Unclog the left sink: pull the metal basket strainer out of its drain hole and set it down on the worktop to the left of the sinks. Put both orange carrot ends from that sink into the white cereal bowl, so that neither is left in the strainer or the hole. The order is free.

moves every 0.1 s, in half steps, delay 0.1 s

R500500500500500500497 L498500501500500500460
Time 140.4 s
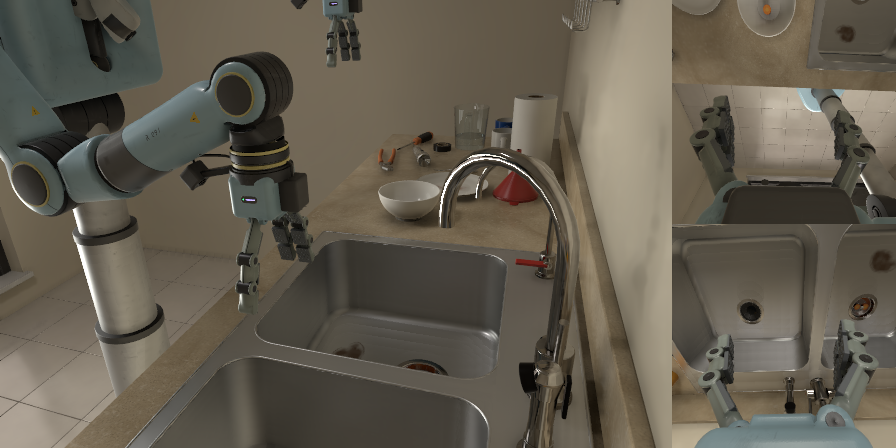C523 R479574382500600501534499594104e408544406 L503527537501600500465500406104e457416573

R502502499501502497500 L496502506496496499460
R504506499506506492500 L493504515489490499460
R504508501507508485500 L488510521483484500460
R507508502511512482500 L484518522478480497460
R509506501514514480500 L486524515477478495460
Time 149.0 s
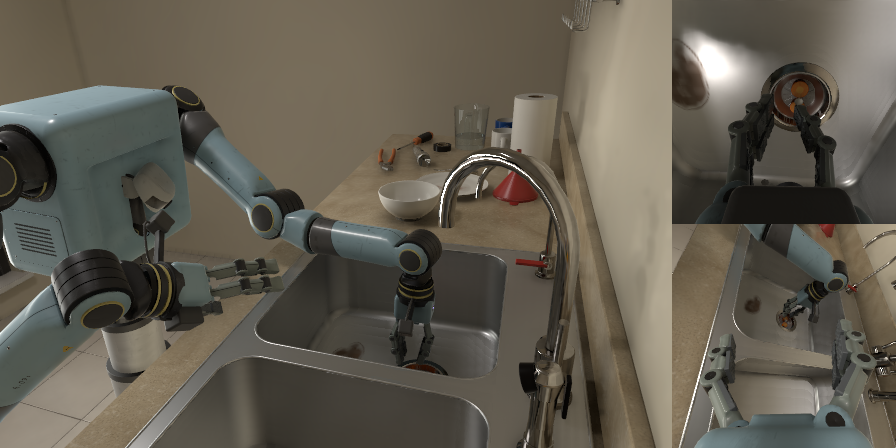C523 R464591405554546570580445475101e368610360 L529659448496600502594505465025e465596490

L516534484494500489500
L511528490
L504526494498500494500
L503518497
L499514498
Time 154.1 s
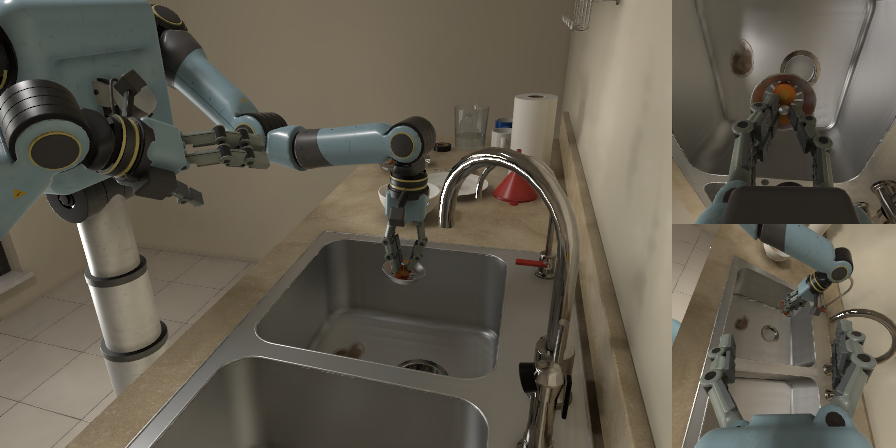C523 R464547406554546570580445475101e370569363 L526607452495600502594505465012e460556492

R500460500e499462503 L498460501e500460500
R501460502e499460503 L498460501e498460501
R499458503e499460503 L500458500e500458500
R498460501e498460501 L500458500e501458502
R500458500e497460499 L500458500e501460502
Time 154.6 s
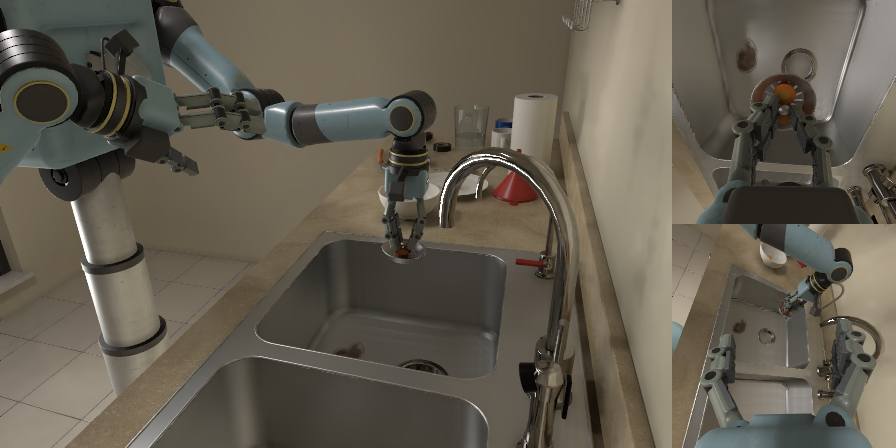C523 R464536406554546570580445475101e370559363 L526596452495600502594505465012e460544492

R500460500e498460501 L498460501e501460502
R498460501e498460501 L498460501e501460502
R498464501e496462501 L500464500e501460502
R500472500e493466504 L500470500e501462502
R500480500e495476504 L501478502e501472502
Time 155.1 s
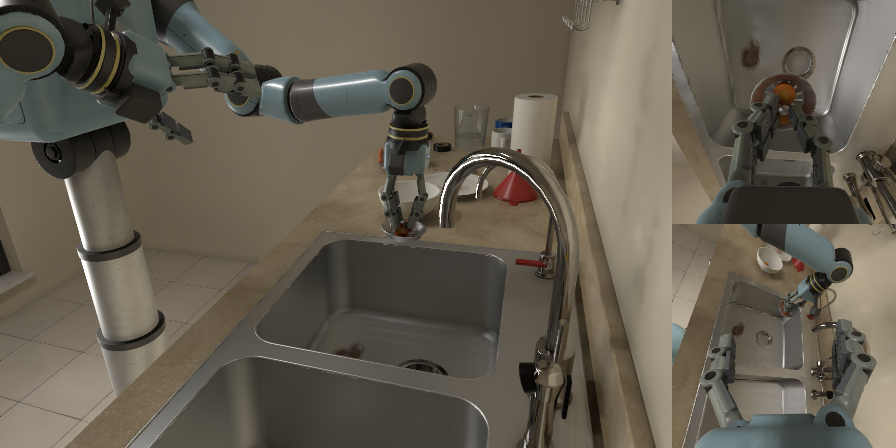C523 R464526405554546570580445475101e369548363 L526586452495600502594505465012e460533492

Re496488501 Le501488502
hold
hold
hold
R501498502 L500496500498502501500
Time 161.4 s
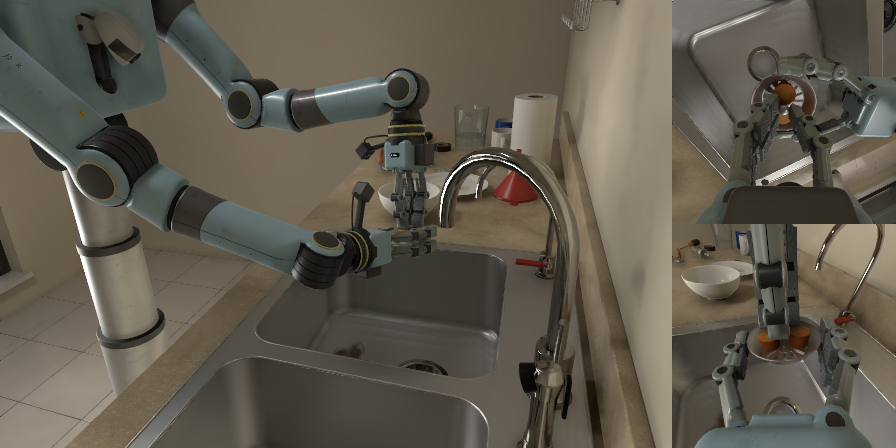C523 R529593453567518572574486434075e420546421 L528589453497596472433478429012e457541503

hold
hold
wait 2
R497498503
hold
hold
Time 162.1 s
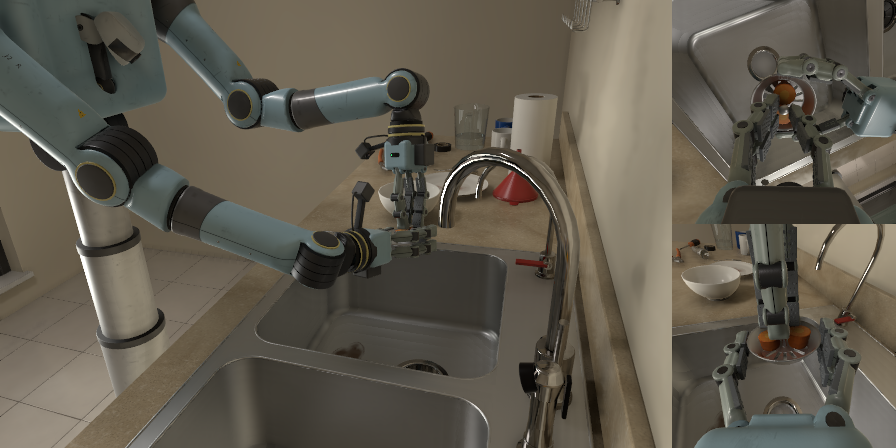C523 R529593453567518572574486434075e420547421 L528589453497596472433478429012e457541503

hold
R498498501500500500513
hold
hold
hold
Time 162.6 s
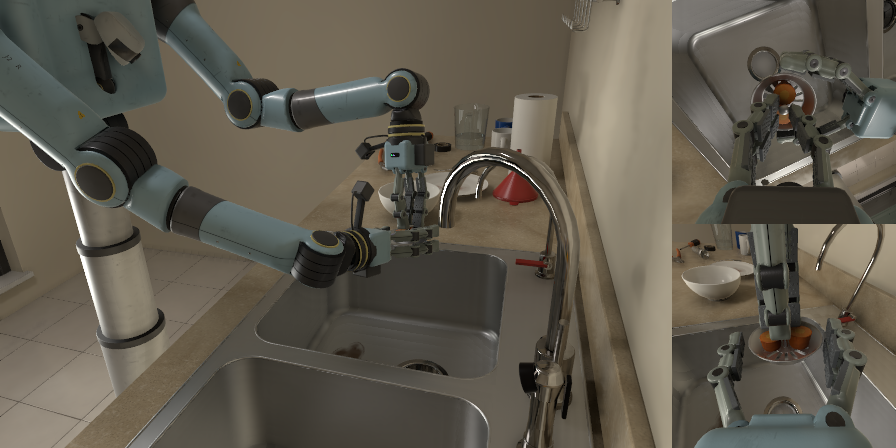C523 R529593453567518572574486434088e419547421 L528589453497596472433478429012e457541503

R501500502 L500500500
R505500502 L500504500
R508500504 L502506499
R508500506 L502508499
R506500504 L502506499
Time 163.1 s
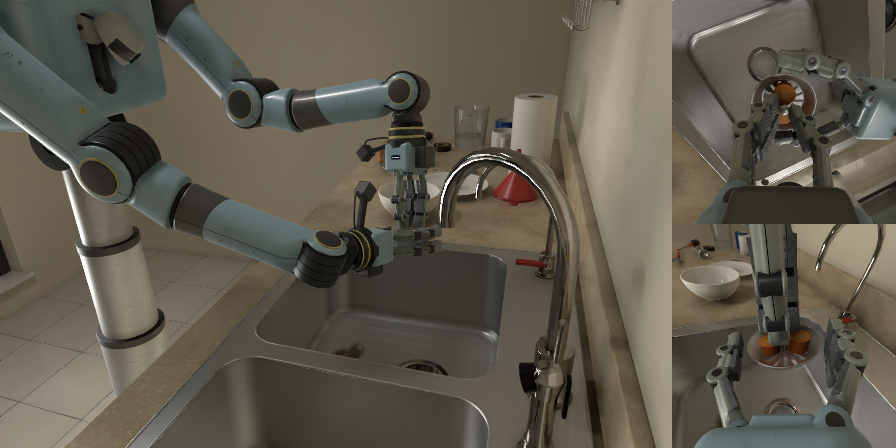C523 R530593454567518572574486434088e421545421 L528590453497596472433478429012e457541503

hold
hold
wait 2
R498500501500500500464
hold
hold
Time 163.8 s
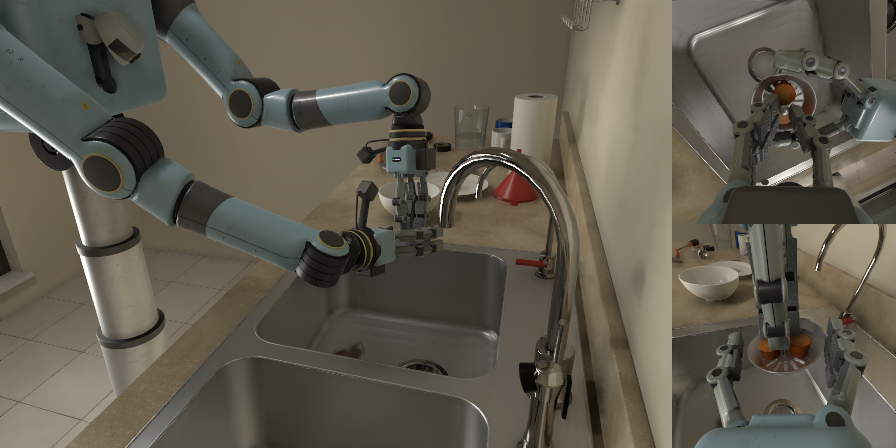C523 R531593454567518572574486434088e423544421 L528591453497596472433478429012e458541503

R500498500
hold
L498500501
hold
hold
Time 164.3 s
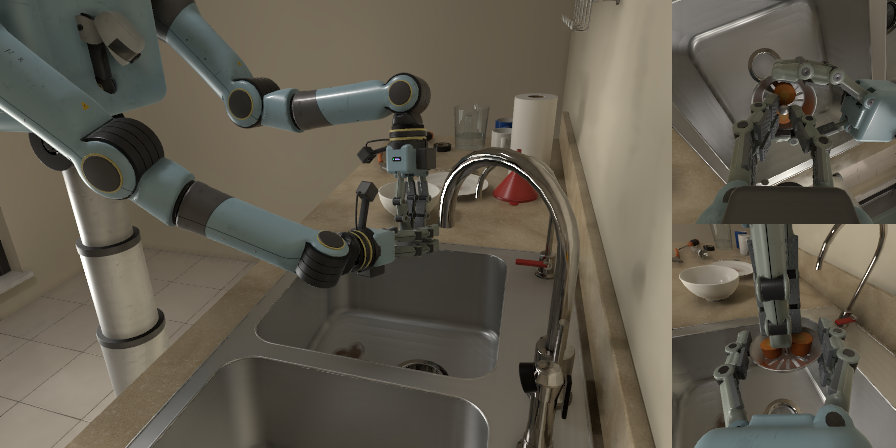C523 R530593454567518572574486434072e423544421 L529591453498596472433478429012e457541503

L498500501501500502520
hold
hold
hold
hold
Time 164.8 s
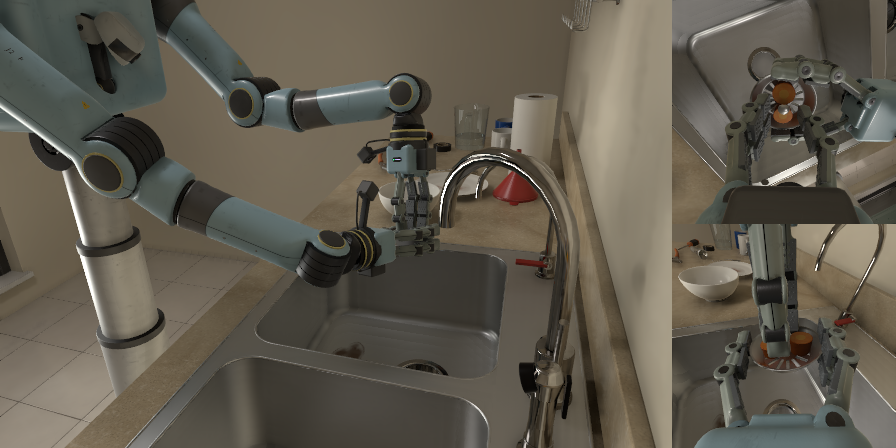C523 R531593454567518572574486434072e423544420 L528591453497596472433478429033e458540503

hold
L500498500496500495500
L503494497492498488500
L505492496488494483500
L506490494487494479500
L506492494487494481500
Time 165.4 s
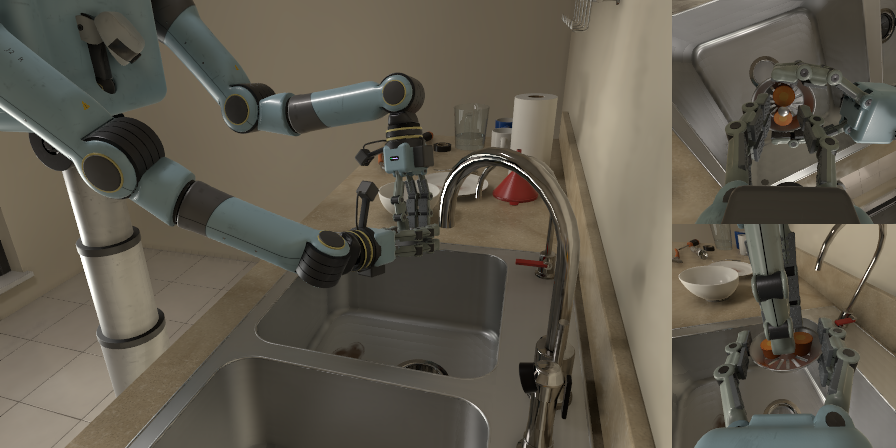C523 R531593454567518572574486434072e423544420 L529590452505594467433479429033e454544504

L504492494488496485500
L503494497492498490500
hold
hold
hold
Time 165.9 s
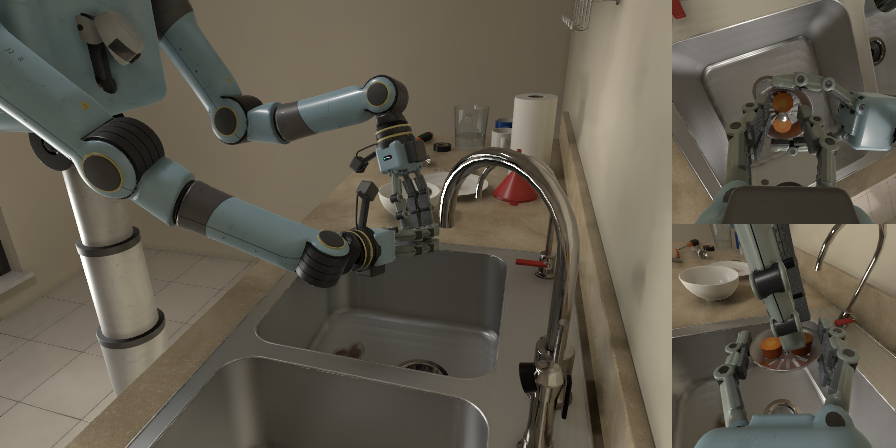C523 R531593454567518572574486434072e423544420 L531589451517590460433481428033e448549506

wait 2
L502502499
L503506497
L504508494
L504508494
L502508495
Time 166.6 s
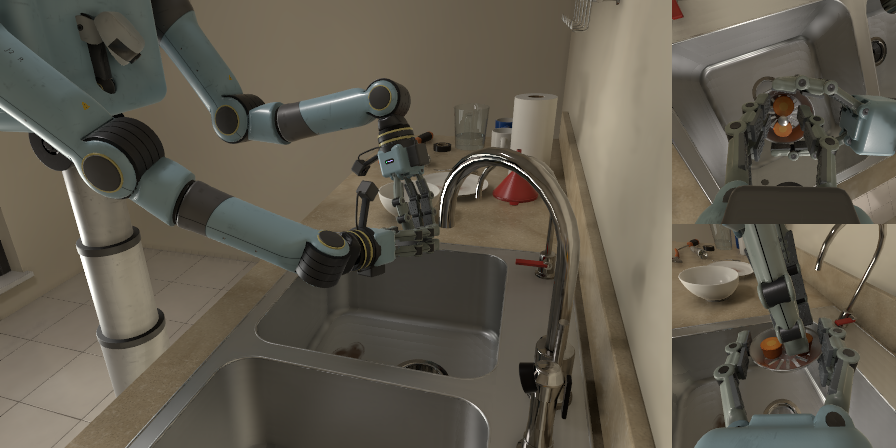C523 R531593454567518572574486434072e423544420 L531590450517590460433481428033e449549505

L502506495
L501504496
hold
L500502500
hold
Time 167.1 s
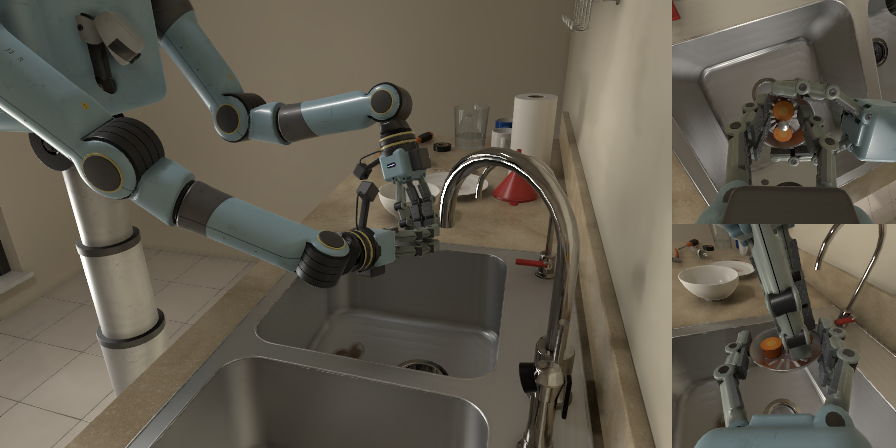C523 R531593454567518571574486434072e423544420 L532592449517590460433481428033e450548505

R500498500 L498498501
L498498501
hold
R498500501
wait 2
L500500500500500500467
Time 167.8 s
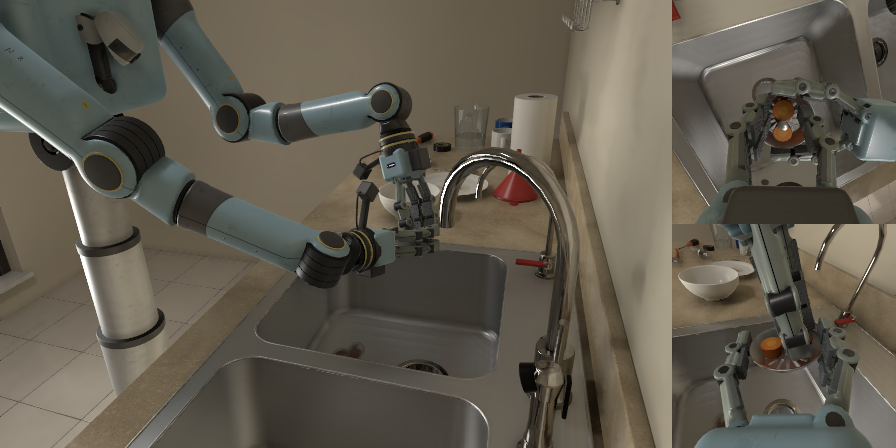C523 R531593454567518572574486434072e423543420 L532592449517590460433481428033e450548505

hold
hold
hold
L498498501
hold
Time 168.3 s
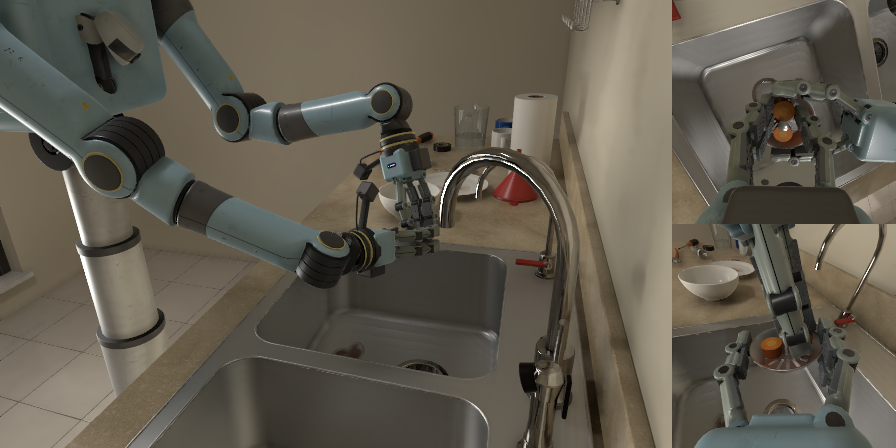C523 R531593454568518571574486434072e423543420 L532592449517590460433481428025e450548505

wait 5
L497498499
hold
hold
hold
R500498500501500502500 L495496504497500499500
R500498500503500503500 L494492506497498497500
R500498500503502503500 L492490507494498496500
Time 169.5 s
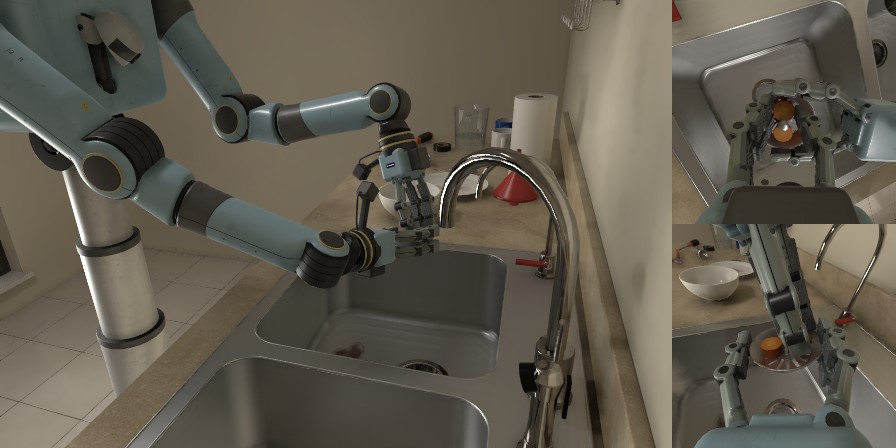C523 R531593454567518572574487434072e423544420 L532591450518590459433481428025e449548505

R499498498503502503500 L492488507494500496500
R501500497504504505500 L491486510494500494500
R503500497504504507500 L493484509494498494500
R502504495505504509500 L492486507492498494500
R504502492507504508500 L492486507491498493500
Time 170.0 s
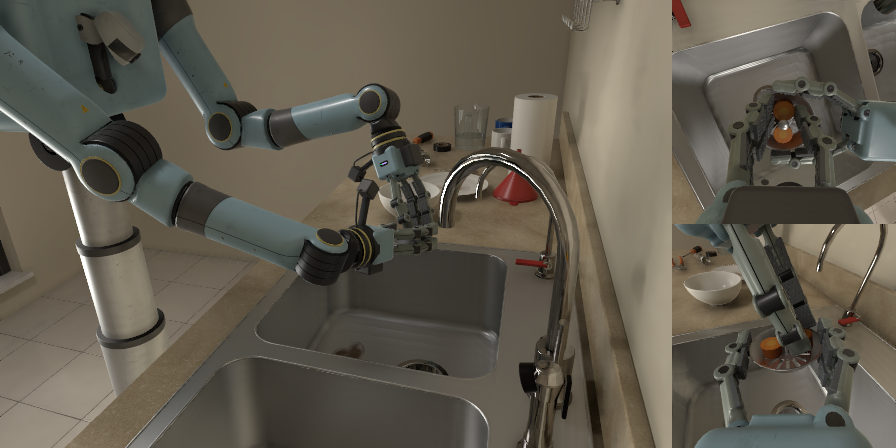C523 R530592455567518572574492433072e422545421 L531590451525586455433481428025e445552507

R504504492508504510500 L492486507490498491500
R504502492506506511500 L494484506488498489500
R502502495506506511500 L496486506488498489500
R500498500507504508500 L498490505489496487500
R500498500509502507500 L499494503489496487500
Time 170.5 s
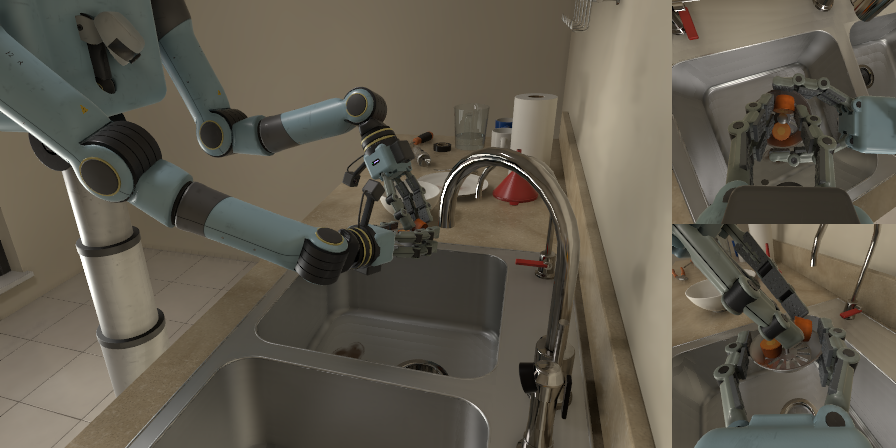C523 R530592454568519571572502431072e421545421 L531588451534578447433481429025e439557511

R500496500509502507500 L500496500490496489500
R500496500507502508500 L503496501490496489500
R500498500504502507500 L501496502490498489500
R499498503506502504500 L500498500490498491500
R499496503506502504500 L503498497493498492500
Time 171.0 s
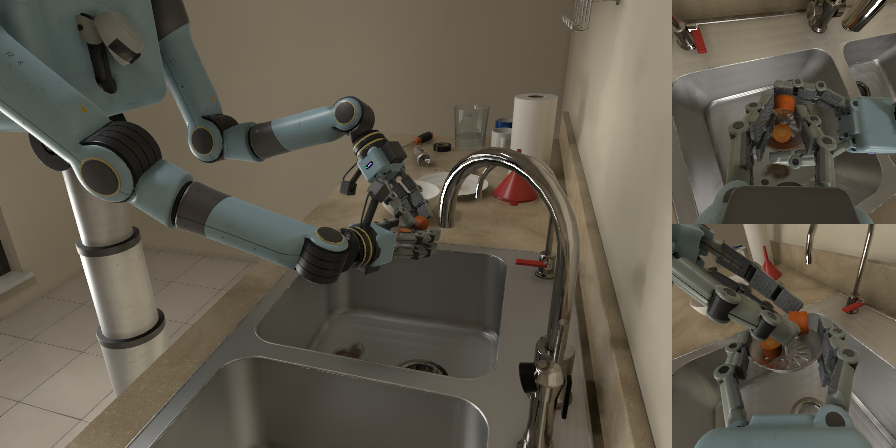C523 R531592454568519571571512430072e421545421 L531587452543568441433481428025e433560513

R500498500 L505498496
L505498496
L503498497
hold
hold
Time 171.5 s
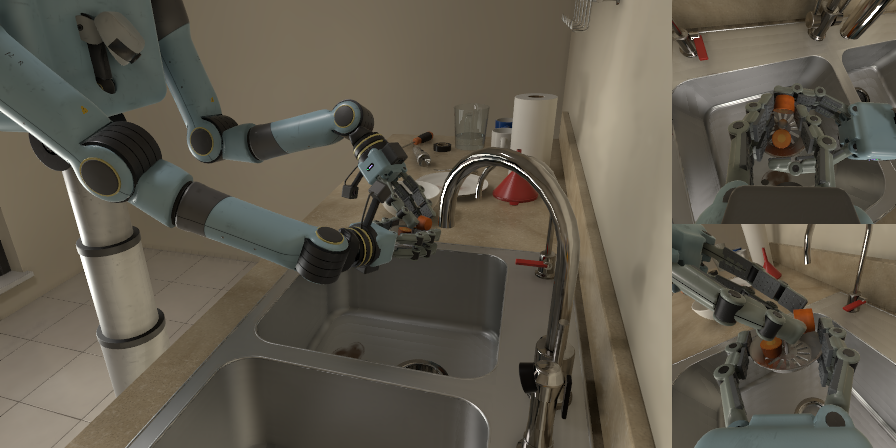C523 R531592454568518571570514430072e421545422 L532587450545566440433481428025e432560514

L501482502503500503500
L504468507507502508500
L508464523515502514500
L507474544523500517500
L510486573527498518500
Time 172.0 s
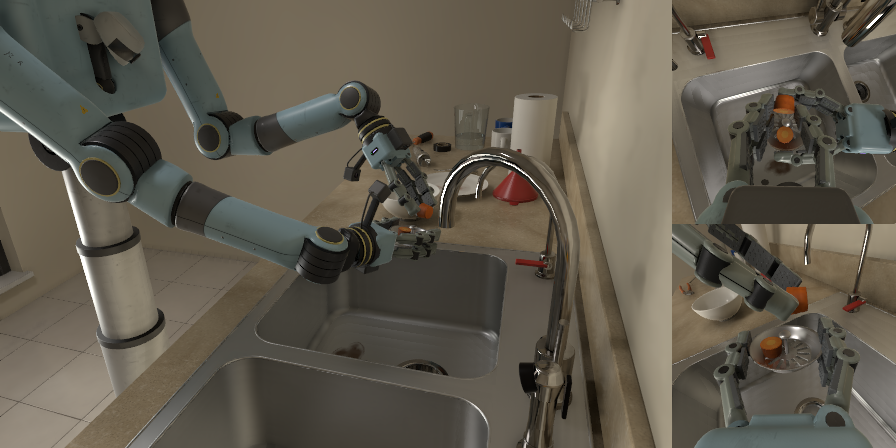C523 R531592454568518571570514430072e421545422 L533581454540574445434482427025e436558513

L512498595532496519500
R498500501496498495500 L511506606534494520500
R498500501490498491500 L513508610534494518500
R499502498487496487500 L513510610529494516500
R500502500484496484500 L513512612524496513500
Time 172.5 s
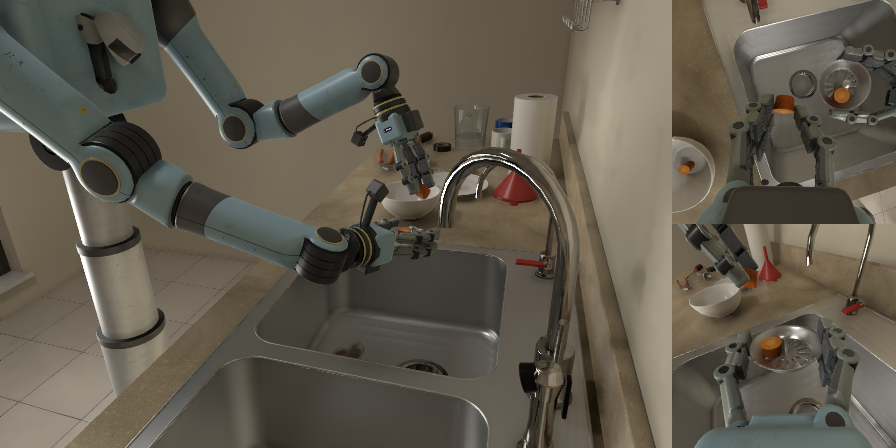C523 R530592454568519571571508430072e421545422 L536581480528591470439493421025e448555521

R499502498483494482500 L513514612518498511500
R500504500486494484500 L513514612515498507500
R499502498489496487500 L513516610515496506500
R499500498490498491500 L513516610513498506500
L514514607513498506500
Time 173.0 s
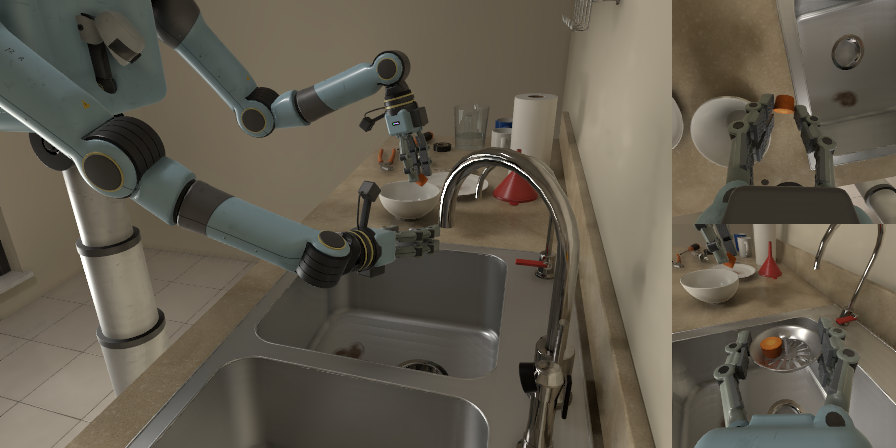C523 R531593454567518572574489434072e423543420 L540585510521597486442501419025e454552538

L513514605512498504500
L511520593512498504500
L508528573513498506500
L504532543512498504500
R500500500499500498500 L501534516510498503500
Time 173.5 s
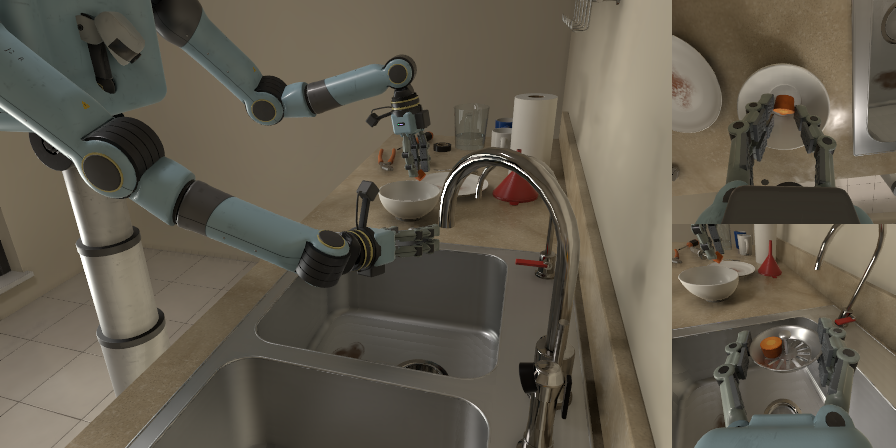C523 R531593454568518571574487434072e423544420 L544591534515599497443506418025e457548552

L499522503
R498498501500500500500
hold
hold
L496520501499500504500
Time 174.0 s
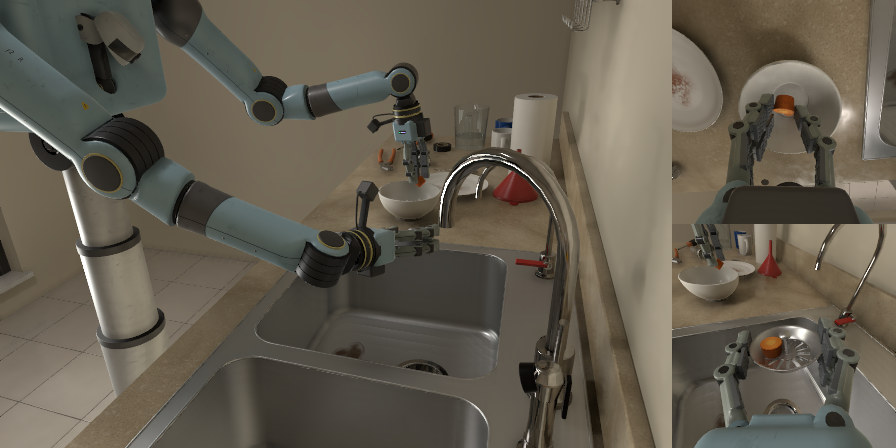C523 R531593454568518571574486434072e423544421 L544595536514599500443508418025e457548551

L496542501498500507500
L496552501498500507500
L496550501500500506500
L496542501500500506500
L496534501499500504500
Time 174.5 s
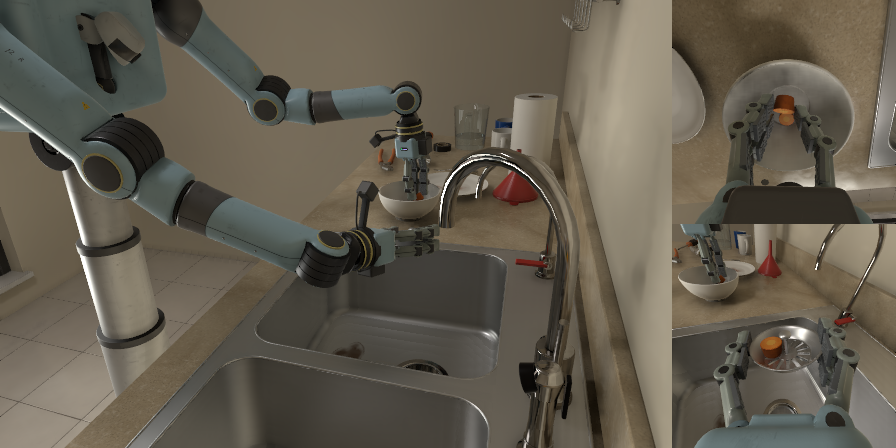C523 R531593454568518571574486434072e423544421 L543607536508600499443503418025e459547548

L496526501499500503500
L498520501499500503500
hold
L498502501
hold
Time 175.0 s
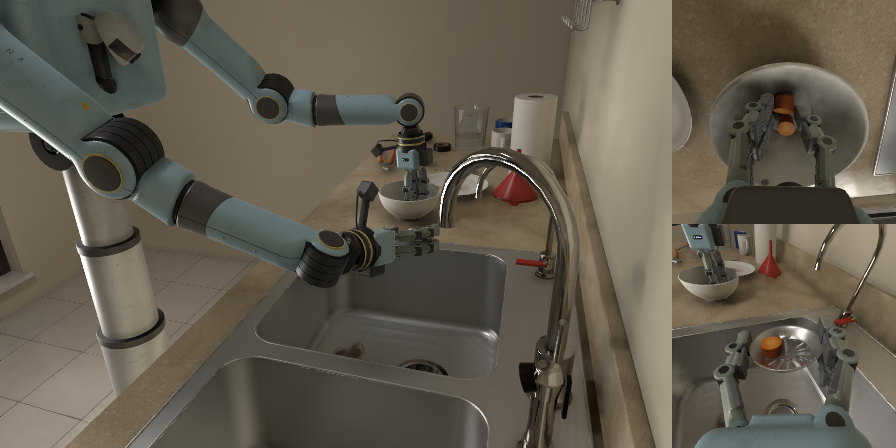C523 R531593454568518571574486434072e423544421 L543612536505600498443501418025e461546547

hold
L500498500500500500510
L500498500500500500509
hold
hold
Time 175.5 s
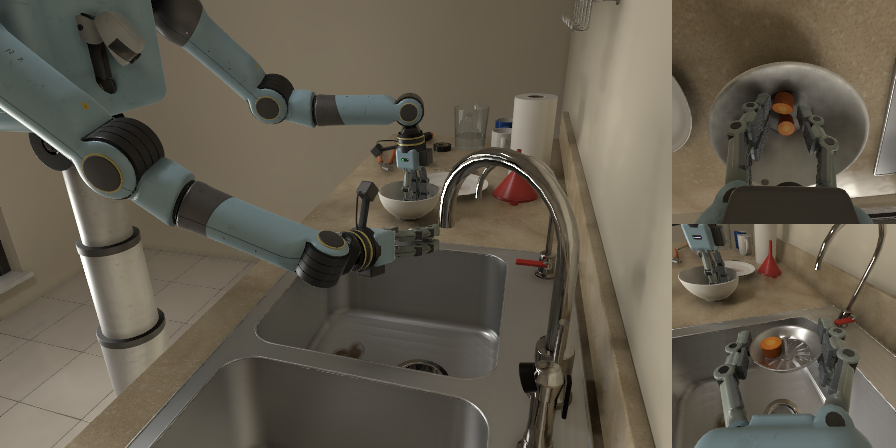C523 R531593454568518571574486434072e423544421 L542612536505600498443501418035e460546547

L498496501
L499476496
L499452490
L496430476
L493422460498502501500
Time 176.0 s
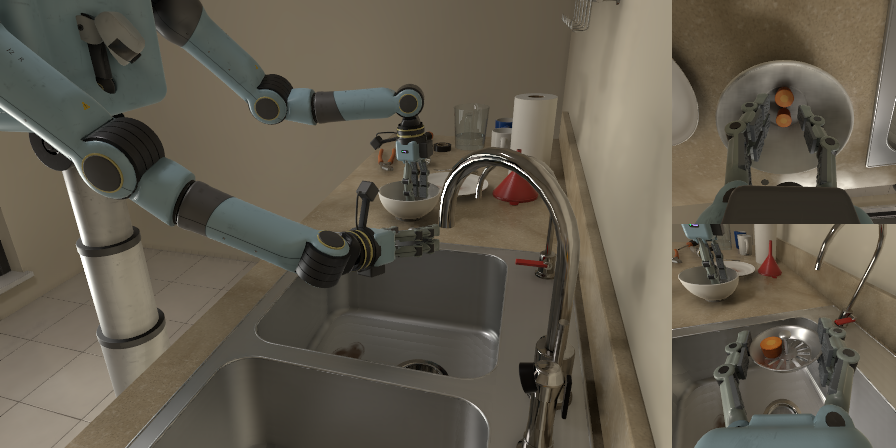C523 R531593454568518571574486434072e423544421 L542605535506600498443502418034e460547547

L490432436494502502500
L488448415492504503500
R499500498 L486458403492504503500
L485464401492504503500
L485466401492504501500
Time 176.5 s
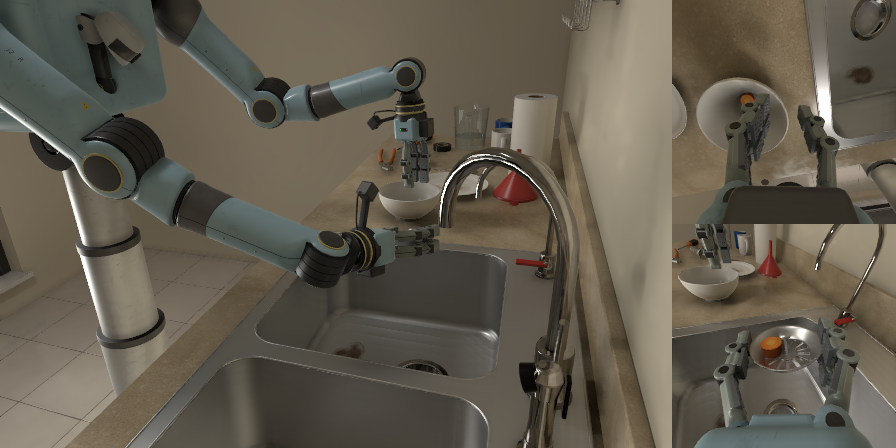C523 R531593454568518571574486434072e423544420 L539590514504600493441497420034e460547539

L485466401490504501500
L485466401490504501500
L487466401492506501500
L484474400490506501500
L484482398488506502500
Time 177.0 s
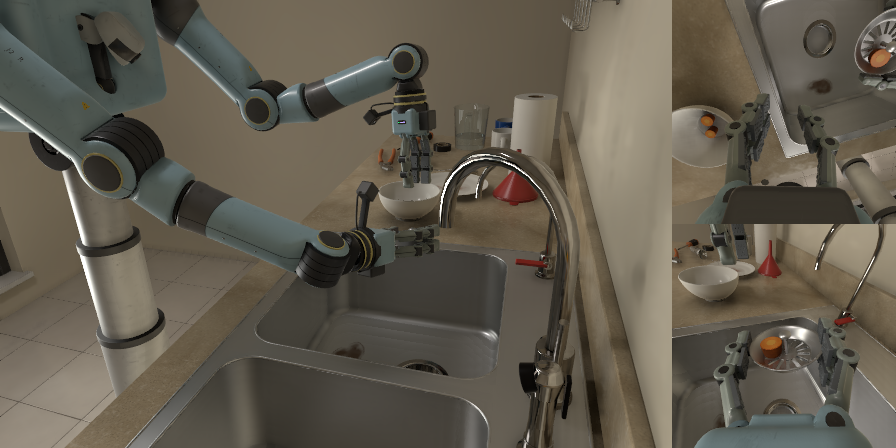C523 R531593454568518571574486434072e423544420 L535581488503599485437490423034e460546522

L483490400488506502500
L481496403488506502500
L484504410490506501500
L486510422494504502500
L490510440496502501500
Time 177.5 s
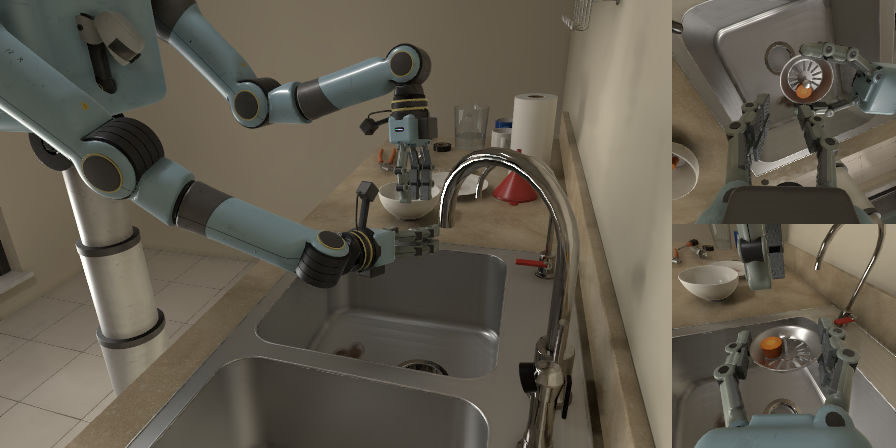C523 R531593454568518571574486434072e423544420 L531581462500597476433482428034e459542507

L493510456
L497506478
hold
hold
hold
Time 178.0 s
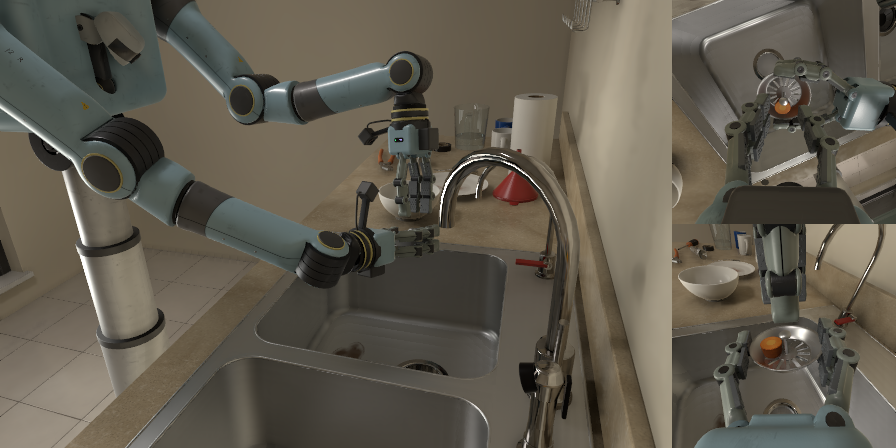C523 R531593454568518571574486434072e423544420 L530583454499597475433481428034e459539502

hold
L495514498
L492528496
L494532496
L497526497
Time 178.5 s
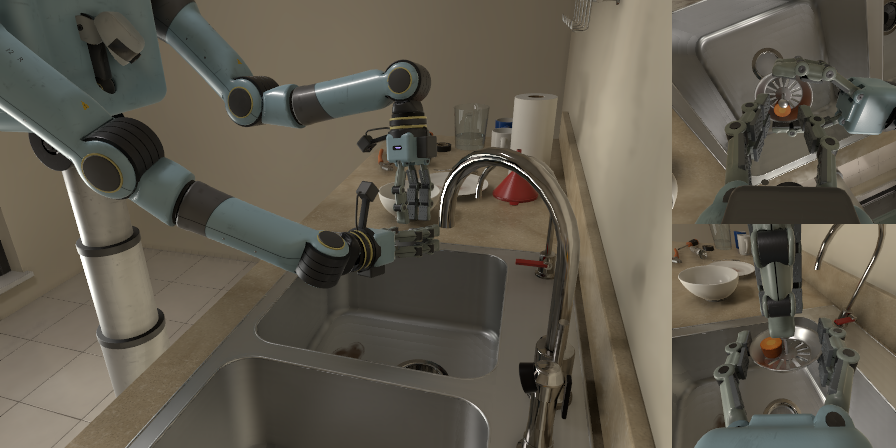C523 R531593454568518571574486434072e423544420 L529587453499597475433481428034e458540502

L497520497
L499512496
L499506498
hold
hold
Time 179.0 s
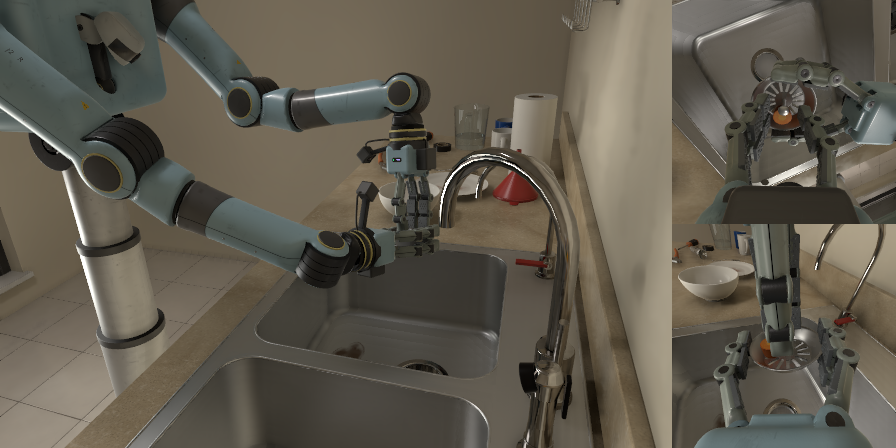C523 R531593454568518571574486434072e423544420 L529591452499597475433481428034e457540502

hold
L498498501500500500473
hold
L501500502
hold
hold
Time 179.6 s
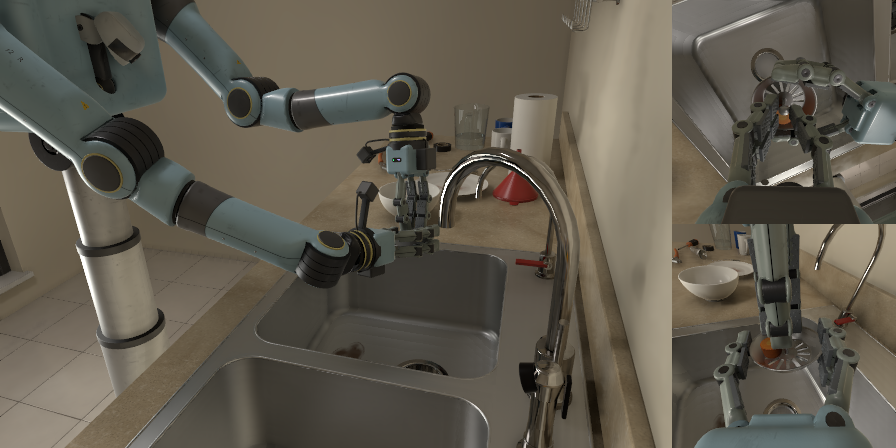C523 R531593454568518571574486434072e423544420 L529591452499597474433480428013e457540502

L498498501
hold
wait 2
R500500500500500500529
hold
L500498500
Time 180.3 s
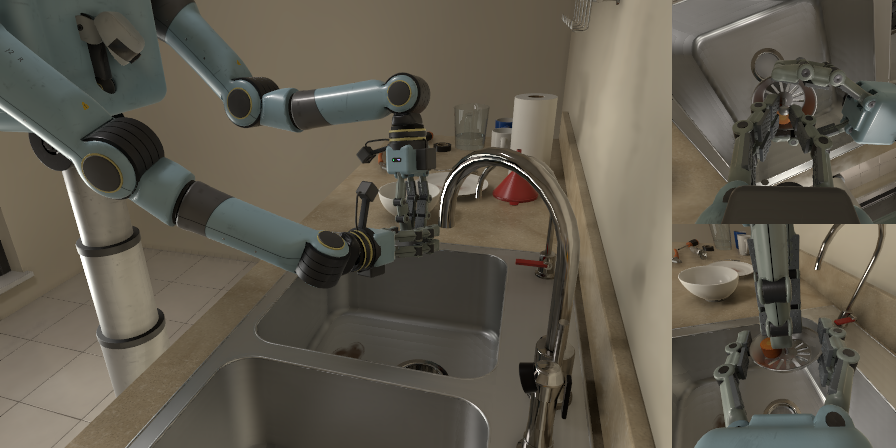C523 R531593454568518571574486434073e423544420 L529591453499597475433481428012e457540502

R498498501
hold
hold
hold
hold
R493498492 L505498509
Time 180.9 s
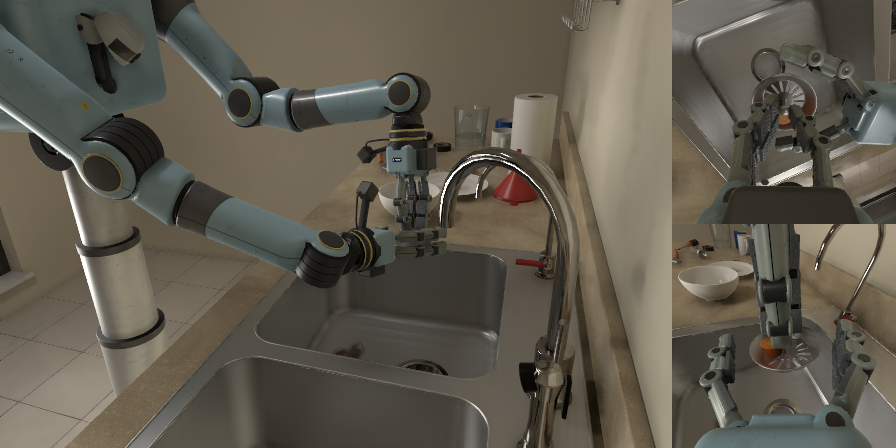C523 R531593454568518571574486434101e423544420 L529591452499597475433481428012e457540502

R480498479 L516498522
R464500464 L523496543500502500500
R452500453 L523496566501508497500
R452498453 L514496588503516497500
R458498459 L501498601505522496500
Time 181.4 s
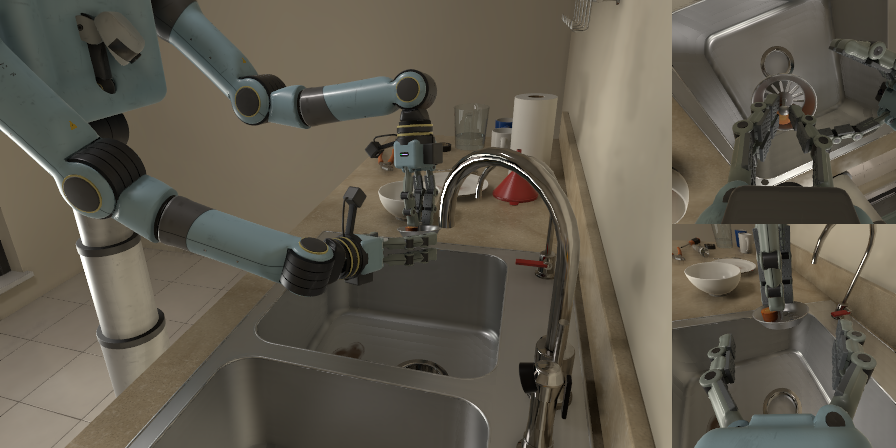C523 R524593447568519571574486434101e413552420 L533590461499597475431481430012e460540507

R474498473 L493498608505526496500
L491498609506526498500
R497498499 L493498608506526498500
L495498608505528496500
L493498608505528496500
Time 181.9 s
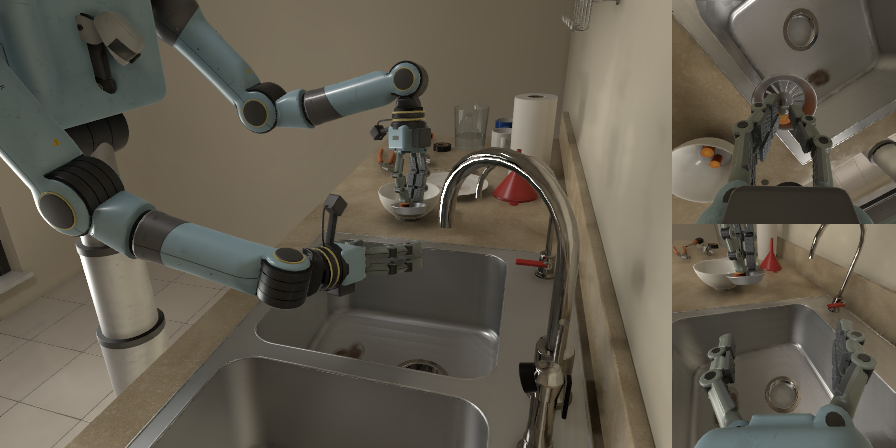C523 R518593441568518571574486434101e406556418 L533590490497598479416487447012e459547525

L492498606505526496500
L494498606507526496500
R500500500 L494498606507526496500
L492500606506526498500
L490498607506526498500
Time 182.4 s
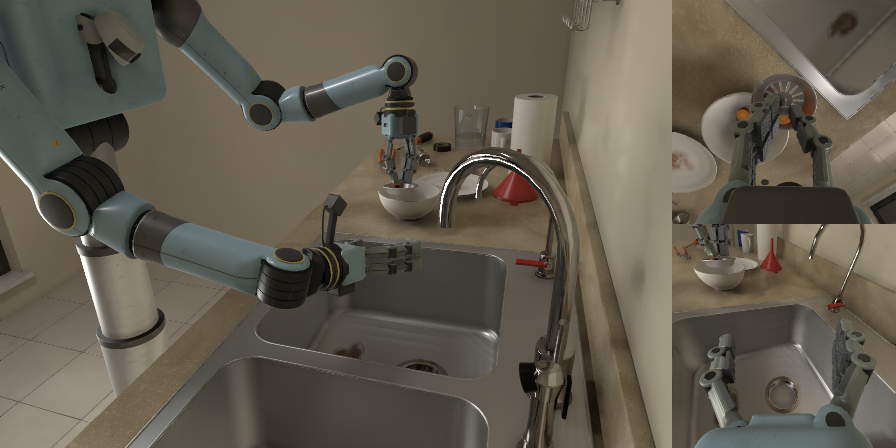C523 R518593440568518571574486434101e406556418 L531589519497599485405493469012e457549546

L491498609506526498500
L490498607506526498500
L488498608506526498500
L488498608508526497500
L490500607508526497500
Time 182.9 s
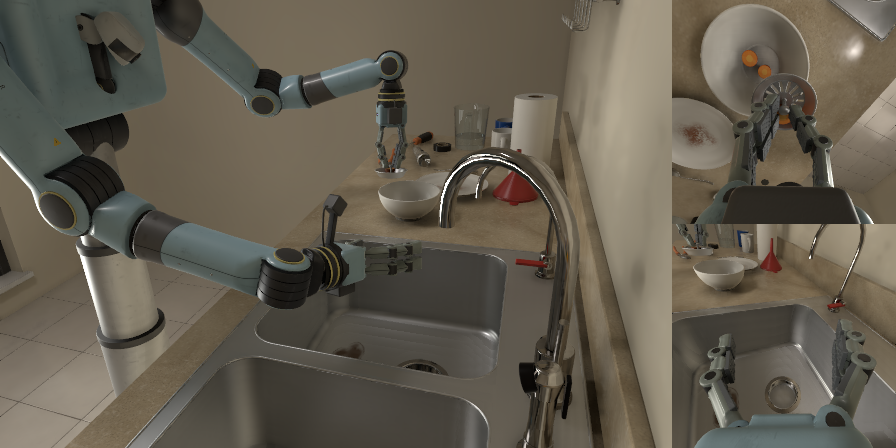C523 R518593440568518571574486434101e407556418 L529589548496599490400496493012e453545568

L492508604508528497500
L493522597505528496500
L496542586505528496500
L498554573507528496500
L497558560507524496500
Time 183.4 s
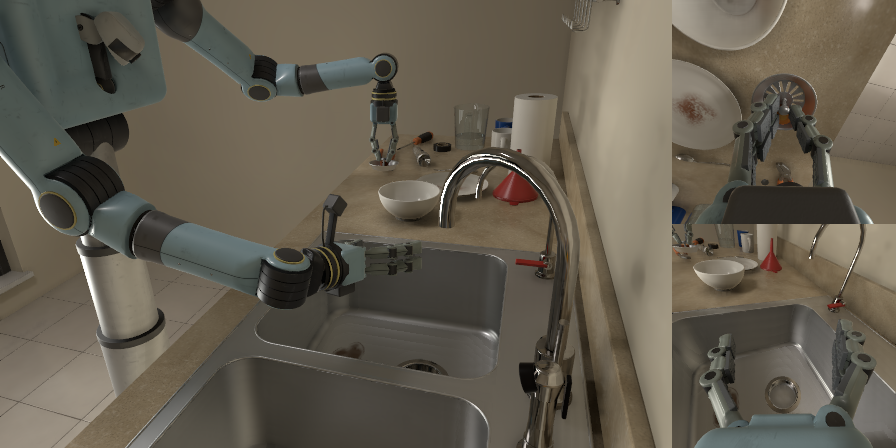C523 R518593441568518571574486434101e407556418 L527594576497600496402498519012e449539583

L499554547505520496500
L499552534503514497500
L499546522503510497500
L501540508
L500530500
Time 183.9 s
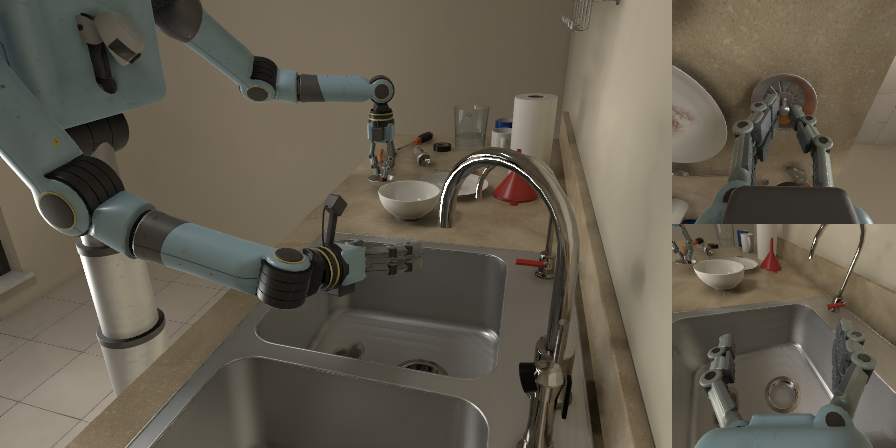C523 R518593441568518571574486434101e406556418 L527609588500600500406500535012e448540583

L499520498
L499512498500500500500
hold
hold
hold
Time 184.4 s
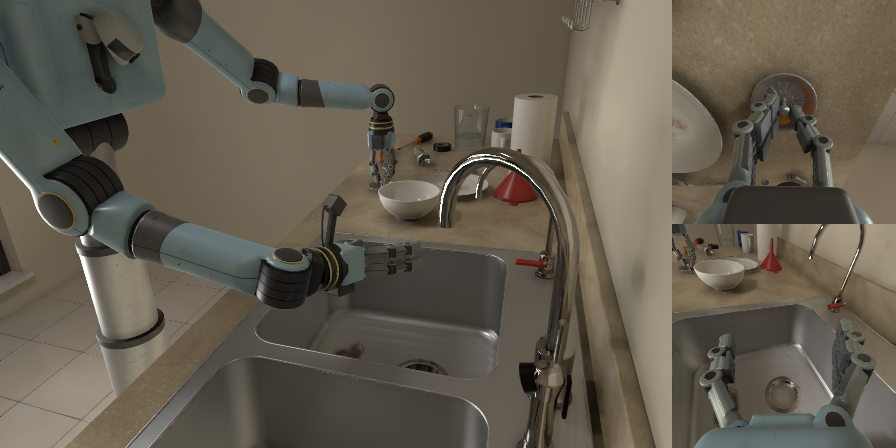C523 R518593440568518571574486434101e407556418 L527614588500600500407500536012e449541580

hold
hold
R502500499
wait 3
R500500500 L500500500
hold
hold
